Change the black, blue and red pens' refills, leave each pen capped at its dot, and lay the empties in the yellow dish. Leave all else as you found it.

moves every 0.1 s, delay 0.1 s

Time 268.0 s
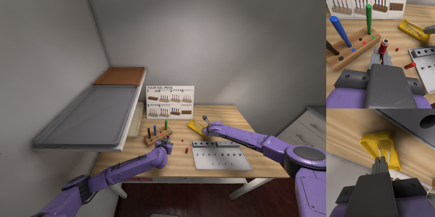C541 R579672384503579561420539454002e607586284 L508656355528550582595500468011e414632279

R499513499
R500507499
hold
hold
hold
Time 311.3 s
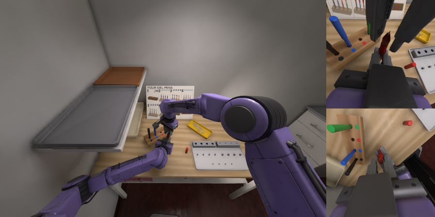C541 R507638352500600501574500433022e546540290 L508655355528550582595500468011e414632279

R512471497500488500500
R522480494500474500500
R532490492500461500500
R539497491499453500500e545493499
R541500490499450500500e549496499
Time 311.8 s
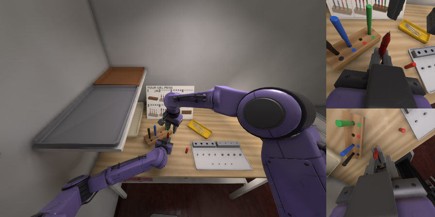C541 R514629350500600500591500458030e557534288 L508655355528550582595500468011e414632279

R542502490499449500500e550500498
R539504490500448500500e548503497
R535507491500448500500e545508498
R532516491500453500500e540513500
R531528492500462500500
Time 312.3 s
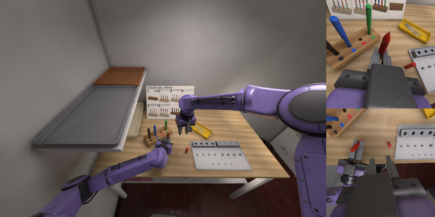C541 R530631347500600500595500530030e576536287 L508656355528550582595500468011e414632279

R527545493500474499500
R518559496500486499500
R509567497e498534519
R503568499
R501559499500500500500
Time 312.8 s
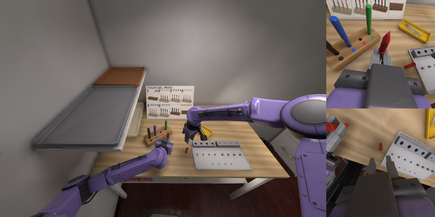C541 R539651344500600500582500557030e580547293 L508655355528550582595500468011e414632279

R500544500
R500527500
hold
hold
R500501500
